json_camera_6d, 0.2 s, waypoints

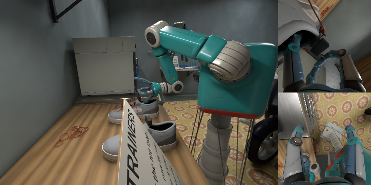R 275 -237 976, 2 95 31, 69 21 -70, 126, tips 0 -73 123, 73 0 123, 0 72 123, -72 0 123. L -7 -2 731, -98 17 -10, 14 29 -94, 0, tips 0 7 112, 76 0 121, 0 -7 112, -76 0 122. Base. Camera 364, -3 -95 -30
{"right": {"position": [0.275, -0.237, 0.976], "rotation": [0.726, -0.230, 0.648, 0.687, 0.210, -0.695], "gripper": 0.126, "thumb": [0.000, -0.073, 0.123], "index": [0.073, 0.000, 0.123], "middle": [0.000, 0.072, 0.123], "ring": [-0.072, 0.000, 0.123]}, "left": {"position": [-0.007, -0.002, 0.731], "rotation": [0.131, 0.941, 0.313, 0.143, 0.294, -0.945], "gripper": 0.000, "thumb": [0.000, 0.007, 0.112], "index": [0.076, 0.000, 0.121], "middle": [0.000, -0.007, 0.112], "ring": [-0.076, 0.000, 0.122]}, "base": [0.000, 0.000, 0.000]}

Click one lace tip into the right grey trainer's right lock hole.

{"right": {"position": [0.275, -0.236, 0.976], "rotation": [0.723, -0.222, 0.654, 0.690, 0.204, -0.694], "gripper": 0.126, "thumb": [0.000, -0.072, 0.123], "index": [0.073, 0.000, 0.124], "middle": [0.000, 0.073, 0.123], "ring": [-0.072, 0.000, 0.123]}, "left": {"position": [-0.007, -0.002, 0.731], "rotation": [0.133, 0.939, 0.316, 0.151, 0.296, -0.943], "gripper": 0.013, "thumb": [0.000, 0.014, 0.112], "index": [0.085, 0.000, 0.116], "middle": [0.000, -0.013, 0.111], "ring": [-0.086, 0.000, 0.117]}, "base": [0.000, 0.000, -0.001]}
